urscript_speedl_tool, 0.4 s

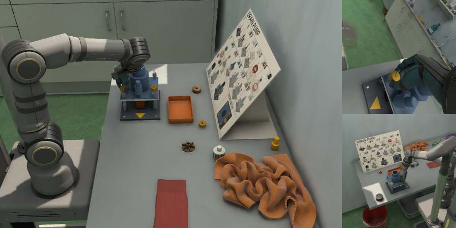R -168 704 1002, 0 100 0, -53 0 85, 27, tips 12 19 105, 18 59 106, 3 59 106. Base. Camera 809, -1 63 77, 100 1 0

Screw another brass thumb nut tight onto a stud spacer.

speedl(in_tool([0.002, -0.002, -0.002, 0.00, 0.00, 0.00]), a=5)
rq_move(170)
set_thumb([-0.001, 0.005, 0.001])
set_index([0.000, 0.000, 0.000])
set_middle([0.000, 0.000, 0.000])
set_base([0.000, 0.000, 0.000])
